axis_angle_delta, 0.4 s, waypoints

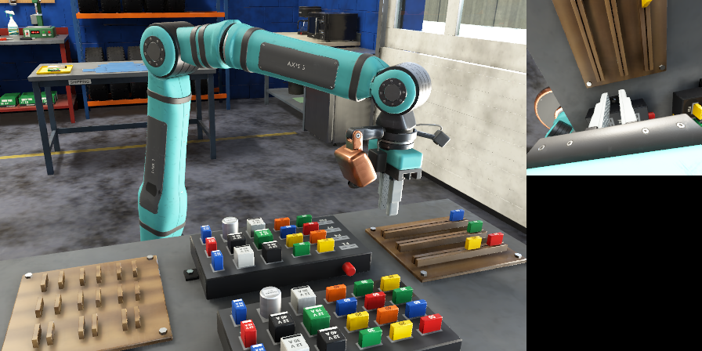R 535 425 84, 0 -1 -100, 100 7 0, 18. Camera 1283 2 460, -91 22 -36, 23 97 0

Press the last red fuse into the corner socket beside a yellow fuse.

position: 5.4 15.6 -0.9; rotation: 1.00 -0.07 0.02 0.4
